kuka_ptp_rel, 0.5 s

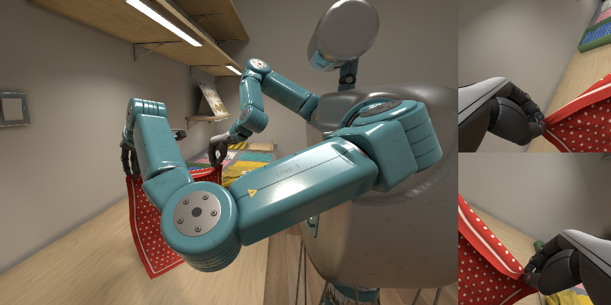R joints 133 15 -120 131 72 -95 143, 443 -133 1004, 19 -15 -97, 82 -52 24, 0, tips 16 44 123, 22 56 124, 4 54 124. L joints 72 28 -46 94 54 -70 13, 619 87 1024, 19 -15 -97, -78 58 -24, 1, tips 16 -41 122, 21 -56 125, 4 -59 124. Torso joints 270. Base. Camera 252 619 1220, 19 -96 -22, -98 -19 1

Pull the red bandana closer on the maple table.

R: PTP_REL {A1 -4.35, A2 -0.50, A3 -8.25, A4 -2.92, A5 -9.78, A6 1.75, A7 2.02}
L: PTP_REL {A1 -3.46, A2 -4.20, A3 -1.67, A4 -6.97, A5 -5.02, A6 9.69, A7 -2.46}
L: GRIP(0.5)
